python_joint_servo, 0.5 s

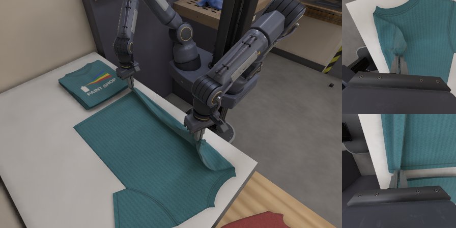R joints 19 29 22 112 -42 49 -59, 422 -229 65, 0 0 -100, 100 0 0, 4. L joints 1 26 -2 90 -22 64 -101, 492 270 156, 0 0 -100, 95 -31 0, 3. Torso joints 481. Base. Camera 867 484 756, -48 -45 -75, -69 73 0
right.servo_j([0.328, 0.508, 0.386, 1.953, -0.733, 0.862, -1.027])
right.gripper.move(0.004)
left.servo_j([0.011, 0.460, -0.029, 1.579, -0.377, 1.112, -1.756])
left.gripper.move(0.003)
torso.move(0.481)
base.move(0.000, 0.000, 0.000)

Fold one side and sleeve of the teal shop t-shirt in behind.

right.servo_j([0.342, 0.421, 0.399, 2.054, -0.709, 0.843, -1.024])
right.gripper.move(0.000)
left.servo_j([-0.041, 0.190, -0.069, 1.862, -0.377, 1.111, -1.472])
left.gripper.move(0.000)
